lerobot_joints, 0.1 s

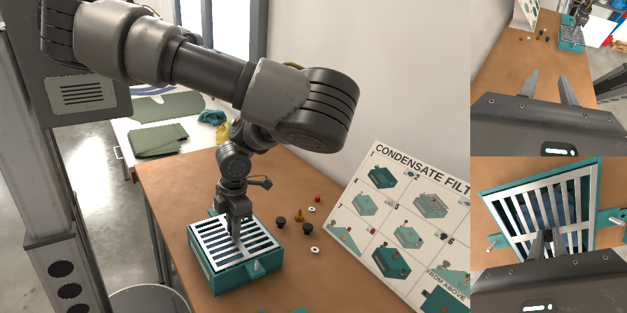R joints 73 41 -122 124 -59 -34 -14, 318 -274 911, 0 0 -100, 4 -100 0, 17. L joints 79 61 -103 100 -30 36 48, 487 240 1100, -2 -85 -53, -100 1 1, 40. Torso joints 917. Base. Camera 81 -813 1454, 36 80 -48, 91 -41 0
{"right_j1.pos": 73.4, "right_j2.pos": 40.6, "right_j3.pos": -121.9, "right_j4.pos": 124.4, "right_j5.pos": -59.2, "right_j6.pos": -33.7, "right_j7.pos": -14.4, "right_grip.pos": 16, "left_j1.pos": 79.3, "left_j2.pos": 60.6, "left_j3.pos": -102.7, "left_j4.pos": 100.1, "left_j5.pos": -29.8, "left_j6.pos": 35.7, "left_j7.pos": 48.2, "left_grip.pos": 36, "t1.pos": 917.1, "forward.pos": 0.0, "left.pos": 0.0, "turn_left.pos": 0.0}

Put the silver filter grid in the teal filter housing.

{"right_j1.pos": 72.7, "right_j2.pos": 40.6, "right_j3.pos": -121.9, "right_j4.pos": 123.6, "right_j5.pos": -58.6, "right_j6.pos": -34.0, "right_j7.pos": -15.4, "right_grip.pos": 8, "left_j1.pos": 79.3, "left_j2.pos": 60.6, "left_j3.pos": -102.7, "left_j4.pos": 100.1, "left_j5.pos": -29.8, "left_j6.pos": 35.7, "left_j7.pos": 48.2, "left_grip.pos": 36, "t1.pos": 917.2, "forward.pos": 0.0, "left.pos": 0.0, "turn_left.pos": 0.0}
